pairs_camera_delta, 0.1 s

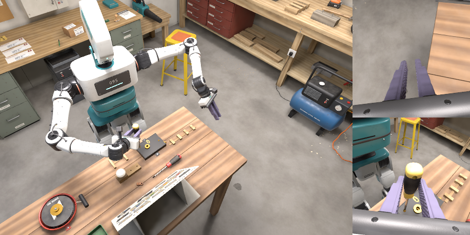R -216 75 1293, 19 -30 94, 98 14 -15, 33. L 255 -5 1470, 49 75 44, -50 66 -56, 18. Base. Camera 2103, 0 -64 -77

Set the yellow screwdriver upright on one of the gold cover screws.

R: position x=-2 y=+4 z=+4 rotation rx=-0.5 ry=+5.7 rz=+7.3 grip=-11 | L: position x=+0 y=+0 z=-1 | base forward=+0 left=+0 turn_left=+0.0
